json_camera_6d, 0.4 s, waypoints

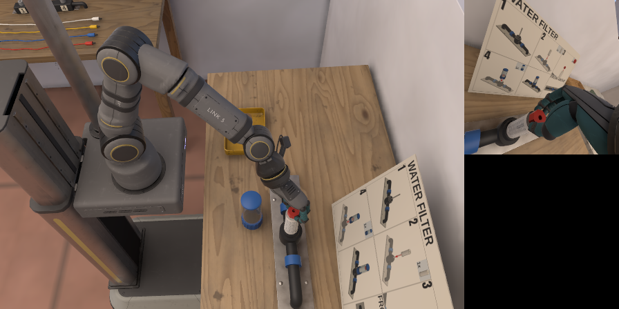R 148 133 956, 7 54 84, 68 60 -43, 19, tips 13 23 104, 19 54 106, 3 56 105. Base. Camera 1053, -6 -55 -83
{"arm": {"position": [0.148, 0.133, 0.956], "rotation": [0.733, -0.598, 0.323, 0.677, 0.595, -0.433], "gripper": 0.019, "thumb": [0.013, 0.023, 0.104], "index": [0.019, 0.054, 0.106], "middle": [0.003, 0.056, 0.105]}, "base": [0.000, 0.000, 0.000]}

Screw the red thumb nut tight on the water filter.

{"arm": {"position": [0.147, 0.136, 0.953], "rotation": [0.982, 0.114, -0.150, -0.178, 0.826, -0.535], "gripper": 0.006, "thumb": [0.016, 0.043, 0.097], "index": [0.017, 0.037, 0.100], "middle": [0.004, 0.049, 0.102]}, "base": [0.000, 0.000, 0.000]}
